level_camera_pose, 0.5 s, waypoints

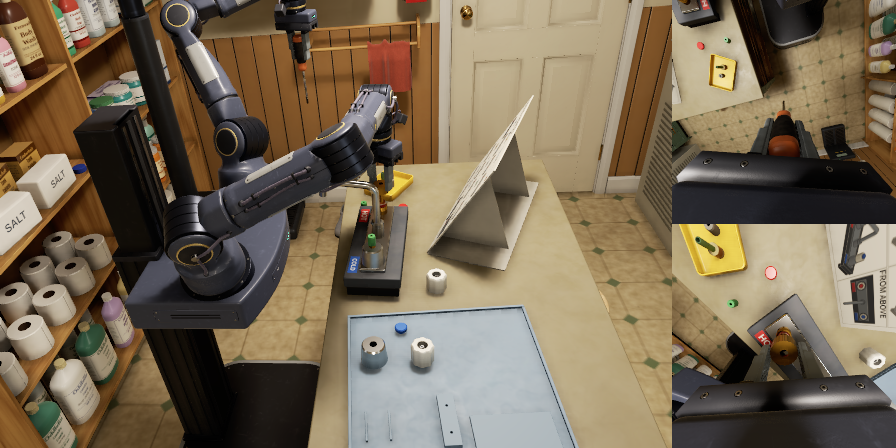R 43 715 1202, 0 100 0, 77 0 -64, 38. L -148 486 1565, 0 100 -1, -90 1 43, 29. Base. Camera 867, -6 57 82, 100 10 0
R511679551500600500577500436038 L463622641500600499410501543029 B500500500

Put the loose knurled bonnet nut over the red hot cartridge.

R511682551500600500577500436000 L463622641500600499410501543000
